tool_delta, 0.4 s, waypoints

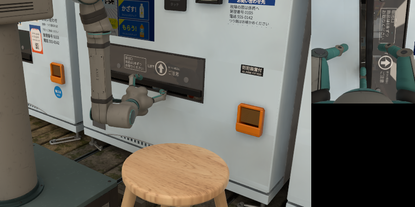R -34 470 1425, 28 0 96, 47 -87 -14, 100, tips 0 -60 179, 52 30 179, -52 30 179. Camera 553, 0 35 94, 100 0 0

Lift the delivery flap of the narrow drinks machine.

R498514524499500501501t500501500i500501500m500501500
